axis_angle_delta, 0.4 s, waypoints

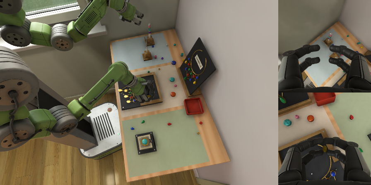R 455 -174 61, 46 -33 -82, -58 -81 0, 0, tips 18 -8 130, 18 5 130, -18 11 131, -18 -11 131. L 542 210 251, 47 33 -82, 57 -82 0, 22, tips 18 19 130, 18 -19 131, -18 -19 131, -18 19 131. Base. Camera 314 -494 804, 11 44 -89, 91 -40 -8

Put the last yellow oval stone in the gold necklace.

right position: -8.7 3.3 -0.9; rotation: 0.12 0.05 0.99 2.2; thumb: 0.0 0.2 -0.1; index: 0.0 -0.2 -0.1; middle: 0.0 -0.5 -0.2; ring: 0.0 0.5 -0.3
left position: 0.0 0.0 0.0; gripper: 2.2; thumb: 0.0 0.1 0.0; index: 0.0 0.0 0.0; middle: 0.0 0.0 0.0; ring: 0.0 0.0 0.0
base: 0.0 0.0 0.0
